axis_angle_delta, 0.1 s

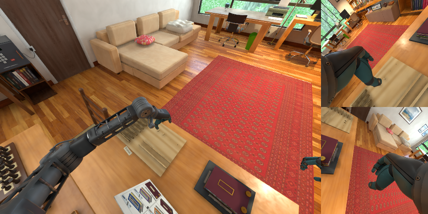R 601 -542 226, 0 -1 -100, 71 70 0, 33, tips 15 23 124, 24 71 125, 6 71 125, -10 40 66. L 596 155 227, -1 2 -100, -79 62 2, 44, tips 15 -13 124, 15 -99 126, 6 -44 75, -10 -41 66. Base. Camera 233 28 818, 62 24 -75, 36 -93 0

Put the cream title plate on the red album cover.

right position: 0.0 0.0 0.0; thumb: 0.0 0.0 0.0; index: 0.1 0.0 0.0; middle: 0.0 0.1 0.0; ring: 0.0 0.0 -0.1
left position: -1.6 2.6 -1.8; rotation: 0.00 0.00 1.00 1.5; gripper: 4.1; thumb: 0.0 -0.3 0.0; index: 0.0 -0.3 -0.1; middle: 0.0 0.0 0.0; ring: 0.0 0.0 0.0
base: 0.0 0.0 0.0
